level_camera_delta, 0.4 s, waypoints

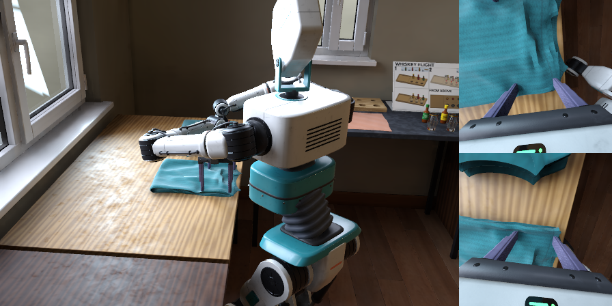R -18 849 1836, 2 100 0, 100 -2 -9, 94. L -36 849 1633, 2 100 0, 100 -2 -9, 94. Base. Camera 1651, 1 39 92, 100 -2 0

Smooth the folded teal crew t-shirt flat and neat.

R506504500500501499509 L505503500500500499509 B500500500
